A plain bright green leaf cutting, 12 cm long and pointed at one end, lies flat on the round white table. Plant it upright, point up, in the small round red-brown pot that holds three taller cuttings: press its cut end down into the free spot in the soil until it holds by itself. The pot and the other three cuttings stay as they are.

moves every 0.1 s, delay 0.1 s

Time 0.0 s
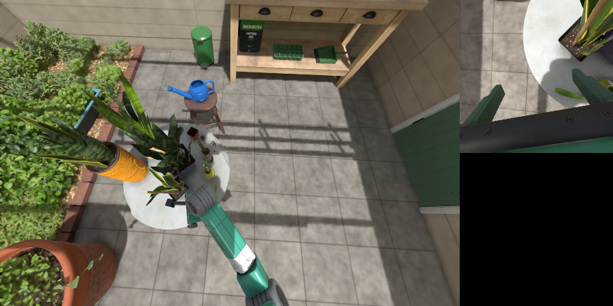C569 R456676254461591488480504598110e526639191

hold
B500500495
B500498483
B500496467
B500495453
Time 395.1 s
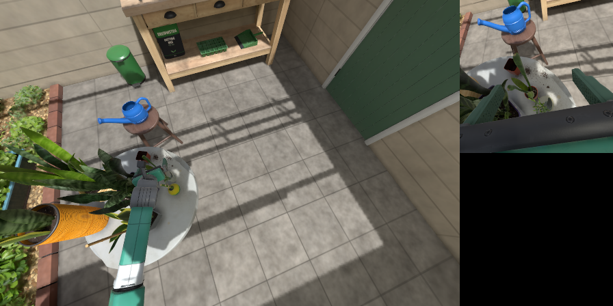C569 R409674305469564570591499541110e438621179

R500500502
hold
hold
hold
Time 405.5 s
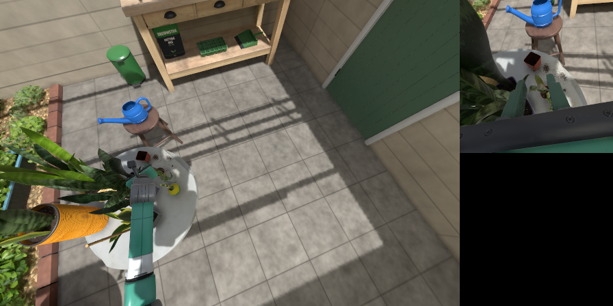C569 R397675302452564560578500562033e445627183

R522492511499486498520e520514523
R525498517498483498500
R523504517498483498523
R518513516497482497500
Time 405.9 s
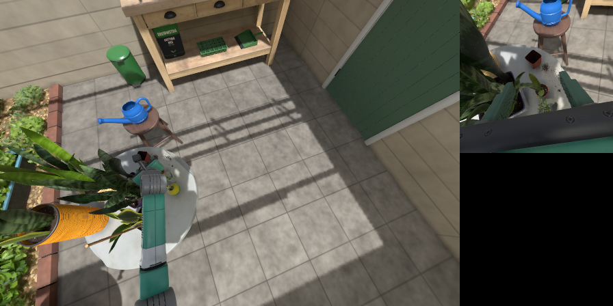C569 R405671305444566549566499575072e452632191

R513521515497482496516
R508525515498484496500
R505528512498487497500
R500531510498491497500
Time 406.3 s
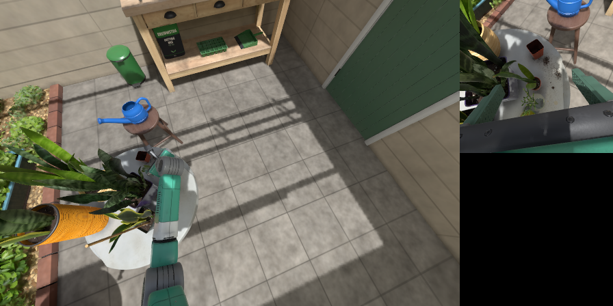C569 R410677311438570534547499588110e454631206

R497532509499495498500e502493524
R495528506499497498500e503494520
R497523505500497498500e502495516
R497516504500498499500e501496512
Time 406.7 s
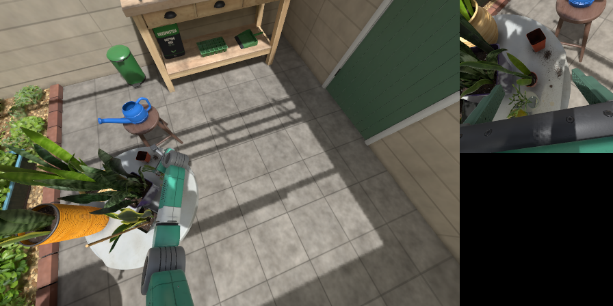C569 R410692315437574524536500593110e455627218

R498512502
R499506501
hold
hold
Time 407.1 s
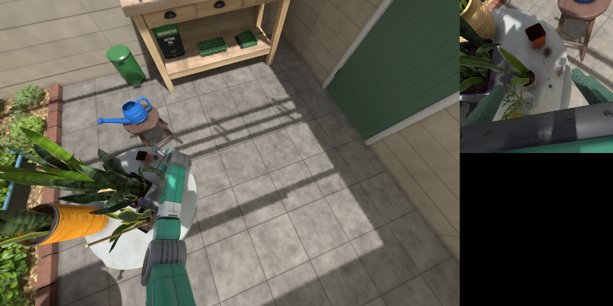C569 R409697316437574523534500594110e455626221

R498503501
R496506502
R493509503
R492512503
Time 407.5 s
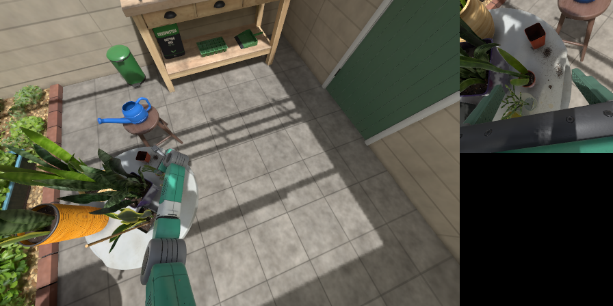C569 R408698317437574523534500594110e455625223

R491512503
R491511503
R493510503
R495509502
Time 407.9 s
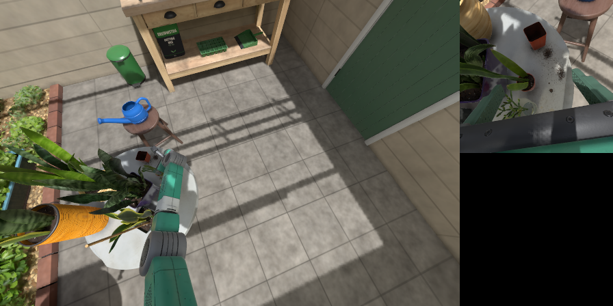C569 R404702318437574523534500594110e455623228

R497507501
R498505500
hold
hold
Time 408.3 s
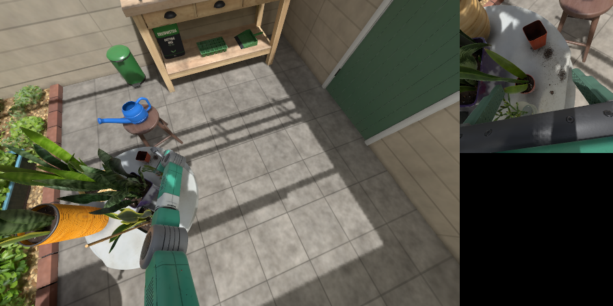C569 R402706319437574523534500594110e456621231

hold
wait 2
R500501500
R500504500e502504502
R500505500e501507501
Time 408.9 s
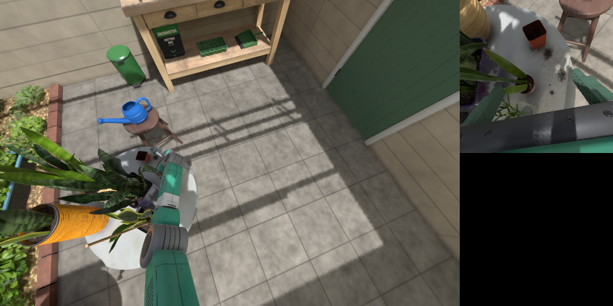C569 R402706319437574523534500594110e456621231

R500504500e500505500
hold
hold
hold
hold
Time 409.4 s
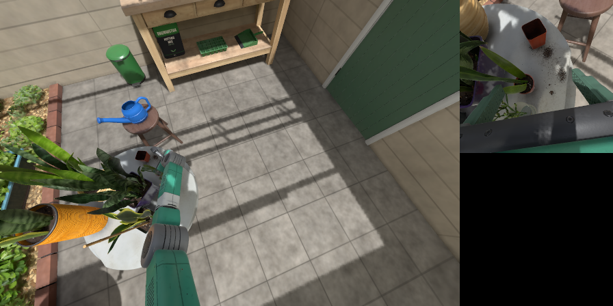C569 R402706319437574523534500594110e456621231

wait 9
R500501500
hold
hold
hold
hold
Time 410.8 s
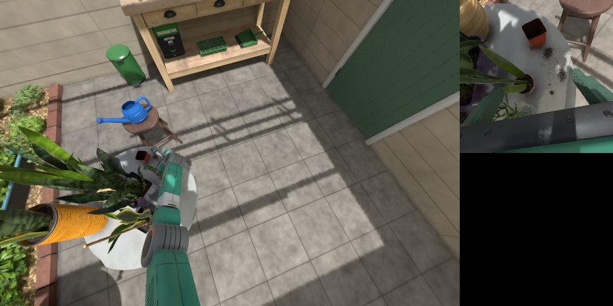C569 R402707319437574523534500594110e456621232

hold
R500498500
R500496500e500497500
R500496500
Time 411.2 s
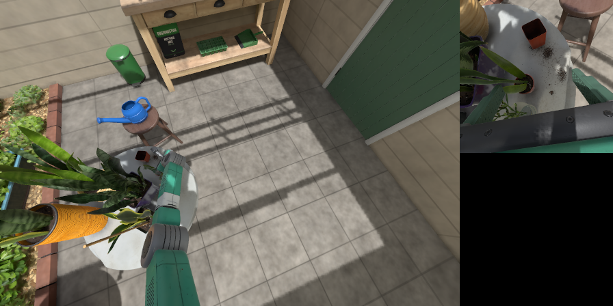C569 R402706319437574523534500594110e456621231

R500498500
hold
hold
hold
R503496500
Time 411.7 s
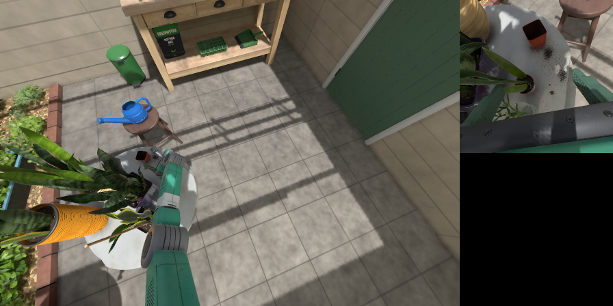C569 R402706319437574523534500594110e456621231

R506490499
R509486497
R511483496
R510484496
